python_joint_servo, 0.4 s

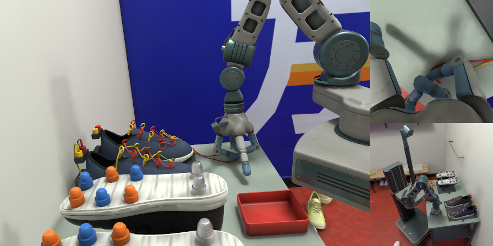R joints 37 -71 32 133 -7 18 75, 388 82 2, -11 6 -99, 78 -61 -12, 83, tips 0 -126 136, 7 0 132, 0 -24 98, -8 0 132. Torso joints 572. Base. Camera -122 708 433, 72 -60 -34, -66 -75 -7
arm.servo_j([0.642, -1.248, 0.553, 2.325, -0.120, 0.317, 1.303])
arm.gripper.move(0.083)
arm.move_thumb(0.000, -0.126, 0.136)
arm.move_index(0.007, 0.000, 0.132)
arm.move_middle(0.000, -0.024, 0.098)
arm.move_ring(-0.008, 0.000, 0.132)
torso.move(0.572)
base.move(0.000, 0.000, 0.000)

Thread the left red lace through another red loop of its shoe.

arm.servo_j([0.591, -1.129, 0.551, 2.064, -0.015, 0.699, 0.617])
arm.move_index(0.002, 0.000, 0.127)
arm.move_middle(0.000, -0.023, 0.099)
arm.move_ring(-0.002, 0.000, 0.127)
